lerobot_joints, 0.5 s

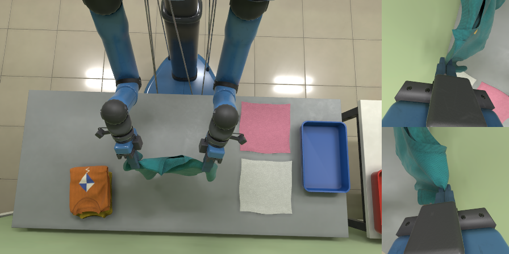R joints -8 21 132 6 -111 -78, 561 -127 444, 64 18 -74, 76 -7 64, 4. L joints -10 21 131 5 -111 -77, 563 115 443, 64 -20 -75, -77 -6 -64, 6. Torso joints 787. Base. Camera 600 58 1452, -17 0 -99, -3 100 1
{"right_j1.pos": -8.0, "right_j2.pos": 20.9, "right_j3.pos": 132.1, "right_j4.pos": 5.6, "right_j5.pos": -111.2, "right_j6.pos": -77.6, "right_grip.pos": 5, "left_j1.pos": -9.5, "left_j2.pos": 21.2, "left_j3.pos": 131.2, "left_j4.pos": 5.3, "left_j5.pos": -110.7, "left_j6.pos": -77.1, "left_grip.pos": 6, "t1.pos": 786.7, "forward.pos": 0.0, "left.pos": 0.0, "turn_left.pos": 0.0}

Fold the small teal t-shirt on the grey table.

{"right_j1.pos": -8.0, "right_j2.pos": 20.9, "right_j3.pos": 132.1, "right_j4.pos": 5.6, "right_j5.pos": -111.2, "right_j6.pos": -77.5, "right_grip.pos": 0, "left_j1.pos": -9.5, "left_j2.pos": 21.1, "left_j3.pos": 131.3, "left_j4.pos": 5.4, "left_j5.pos": -110.7, "left_j6.pos": -77.0, "left_grip.pos": 4, "t1.pos": 786.7, "forward.pos": 0.0, "left.pos": -0.1, "turn_left.pos": 0.0}
